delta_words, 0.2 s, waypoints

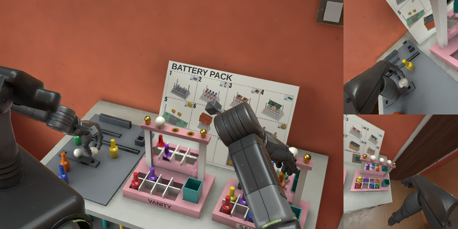R 201 696 711, 0 100 -1, 85 0 53, 96, tips 15 -12 123, 21 106 124, 4 106 125, -13 107 122, -28 104 102. L -271 958 1105, 0 100 0, -43 0 -90, 21, tips 15 -28 124, 24 -64 126, 6 -63 125, -10 -40 60, -21 -40 54. Camera 1039, 0 59 80, 100 1 0

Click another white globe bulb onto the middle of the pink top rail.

R right 0 tipaway 0 L right 30 up 39 near 6 ccw 1 close 14t502481494i498511497m500509496r500499498l500499498
